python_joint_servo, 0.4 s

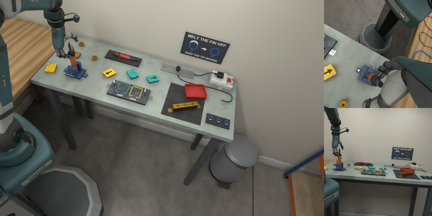R joints -31 19 99 62 -156, 505 231 159, 60 7 -80, -79 -9 -60, 67, tips 15 6 124, 24 88 125, 7 88 125. Torso joints 533. Base. Camera 23 -530 860, 55 27 -79, 59 -79 14
arm.servo_j([-0.534, 0.330, 1.724, 1.091, -2.725])
arm.gripper.move(0.067)
arm.move_thumb(0.015, 0.006, 0.124)
arm.move_index(0.024, 0.088, 0.125)
arm.move_middle(0.007, 0.088, 0.125)
torso.move(0.533)
base.move(0.000, 0.000, 0.000)

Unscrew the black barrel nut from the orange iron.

arm.servo_j([-0.542, 0.400, 1.621, 1.123, -1.815])
arm.move_thumb(0.015, 0.005, 0.124)
arm.move_middle(0.006, 0.088, 0.125)
